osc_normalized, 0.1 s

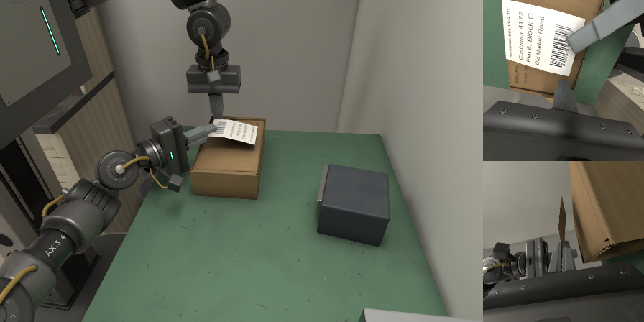R 492 -2 104, 68 73 0, 0 0 -100, 0. L 491 75 91, 0 0 -100, -100 -3 0, 0. Base. Camera 663 -566 474, -15 78 -61, 99 16 -3

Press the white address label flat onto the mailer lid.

[0.000, 0.000, 0.000, 0.000, 0.000, 0.000, 1.00, 0.085, -0.003, 0.053, 0.000, 0.000, 0.000, 1.00, 0.000, 0.000, 0.000]
